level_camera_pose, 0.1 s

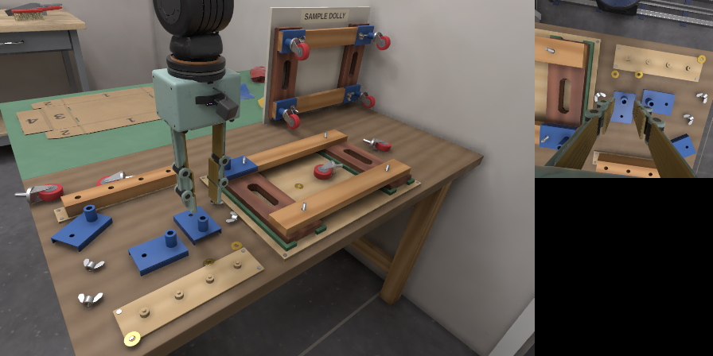R -101 391 533, 0 100 0, -78 0 -63, 43. Base. Camera 1297, 4 54 84, 100 -7 0
R475598383500600500422500437043 B500500500

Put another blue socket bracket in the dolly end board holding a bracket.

R475605383500600500422500437043
